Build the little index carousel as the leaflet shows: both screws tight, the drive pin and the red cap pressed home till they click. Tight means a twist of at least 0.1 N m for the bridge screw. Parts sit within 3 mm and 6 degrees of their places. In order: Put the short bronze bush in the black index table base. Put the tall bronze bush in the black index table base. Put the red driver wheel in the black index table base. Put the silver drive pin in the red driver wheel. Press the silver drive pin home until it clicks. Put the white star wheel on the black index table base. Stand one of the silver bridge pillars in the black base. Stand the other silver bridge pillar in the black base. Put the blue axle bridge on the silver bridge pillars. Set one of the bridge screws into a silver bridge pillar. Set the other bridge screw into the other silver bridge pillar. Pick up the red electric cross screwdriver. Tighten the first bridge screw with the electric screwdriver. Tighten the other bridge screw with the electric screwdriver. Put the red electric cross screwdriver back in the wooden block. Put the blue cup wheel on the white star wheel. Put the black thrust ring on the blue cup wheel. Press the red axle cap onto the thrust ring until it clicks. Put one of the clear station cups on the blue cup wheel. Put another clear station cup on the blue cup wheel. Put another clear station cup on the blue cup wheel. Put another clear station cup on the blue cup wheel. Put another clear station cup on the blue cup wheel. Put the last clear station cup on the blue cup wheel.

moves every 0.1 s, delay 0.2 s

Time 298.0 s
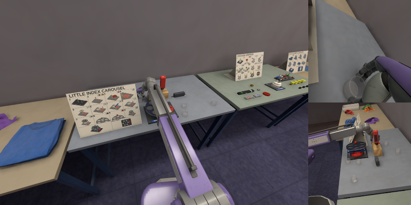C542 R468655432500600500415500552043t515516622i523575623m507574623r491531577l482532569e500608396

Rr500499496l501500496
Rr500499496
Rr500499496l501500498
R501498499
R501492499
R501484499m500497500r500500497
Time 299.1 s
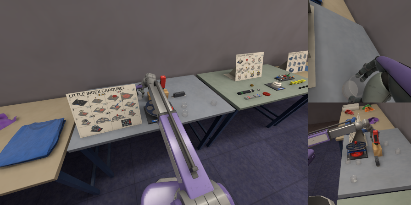C542 R468644432500600500415500553042t515517621i524575623m507573623r492529569l483531561e500598396

R533459480500503500500
R541472475500505501500
R547483472499505501500
R549493470499505500500
R550498469500505500500
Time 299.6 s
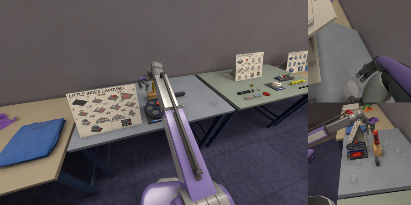C542 R481622424500600501418499557041t516517622i523575623m506573623r492529569l483531561e511580387

R550500469500506500500
R550501470499506499500t499506499
R550503470499505499500
R548508471500505500500
R538521477500504500500
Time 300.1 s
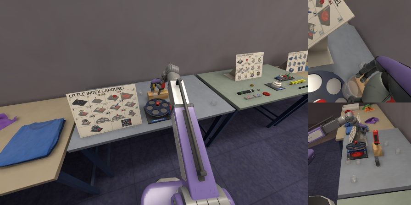C542 R508619411499600501424499565041t516517622i523575623m506573623r492529569l483531561e534578372

R527531484499503499500
R514529492
R505520497
R501510499
R501503499500500500500t500505500m501498500
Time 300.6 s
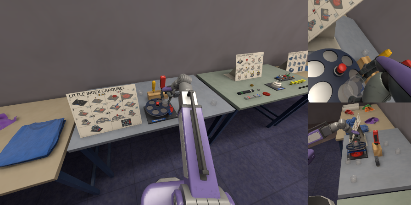C542 R525630401499600500428499569041t515517622i523575623m506573623r492529569l483531561e547588360

Rr500500499l500500502
Rt500505499r500501500
hold
hold
hold
